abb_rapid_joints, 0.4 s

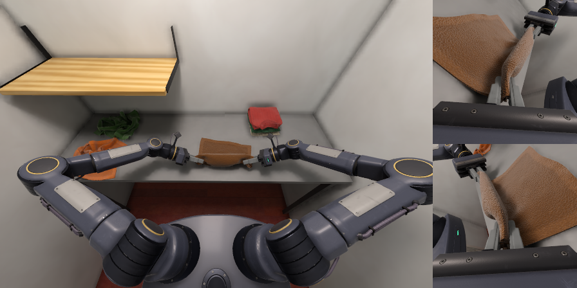R joints 60 53 50 107 3 48 -70, 418 -147 851, 1 89 -47, 75 -31 -58, 13. L joints 55 61 57 109 -10 39 -54, 424 78 852, -1 -88 -47, -76 -29 58, 11. Torso joints 461. Base. Head 0 52. Camera 48 0 1468, 61 0 -79, 0 -100 0
T_ROB_R: MoveAbsJ [59.5,52.6,49.8,107.3,3.3,47.7,-69.8], vmax, fine, tool0;
T_ROB_R: g_MoveTo 12.8;
T_ROB_L: MoveAbsJ [54.8,61.1,57.1,109.4,-10.4,39.2,-53.7], vmax, fine, tool0;
T_ROB_L: g_MoveTo 11.2;
Set_torso [461.1];
Set_base [0.0,0.0,0.0];
Set_head [0.0,52.0];

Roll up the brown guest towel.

T_ROB_R: MoveAbsJ [55.2,49.7,42.3,106.2,13.6,50.2,-46.9], vmax, fine, tool0;
T_ROB_R: g_MoveTo 7.0;
T_ROB_L: MoveAbsJ [52.2,58.0,51.1,108.3,2.3,40.1,-33.2], vmax, fine, tool0;
T_ROB_L: g_MoveTo 6.3;
Set_base [0.0,-0.1,0.0];
Set_head [0.1,51.9];
